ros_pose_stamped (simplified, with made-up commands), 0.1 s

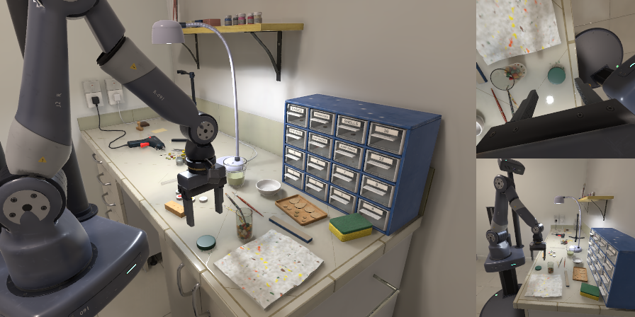R 264 263 889, 2 -4 -100, -38 -92 3, 76. Camera 620 -264 1303, -41 83 -39, 90 43 -3
pose: {position: {x: 0.2637, y: 0.2629, z: 0.8887}, orientation: {x: 0.981, y: -0.195, z: 0.012, w: 0.017}}
gripper: {position: 0.0760}

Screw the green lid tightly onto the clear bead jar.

pose: {position: {x: 0.2633, y: 0.2655, z: 0.8601}, orientation: {x: 0.985, y: -0.173, z: 0.003, w: 0.003}}
